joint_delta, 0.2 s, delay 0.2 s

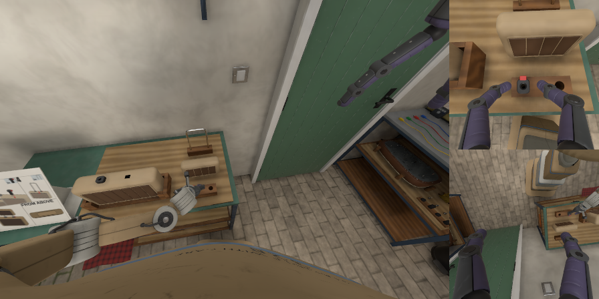R joints 163 22 -130 99 -84 63 55, 312 -265 1445, 0 0 -100, 0 100 0, 126, tips 0 -74 146, 0 74 147. L joints 20 20 -77 88 33 -68 148, 385 170 901, 56 12 -82, 21 -98 0, 44, tips 0 31 146, 0 -30 146. Torso joints 725. Base. Head 2 52. Camera 89 2 1588, 61 2 -79, 3 -100 0

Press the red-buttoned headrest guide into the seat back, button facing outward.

L495500508492493511501500t500500500i500500500 E499499
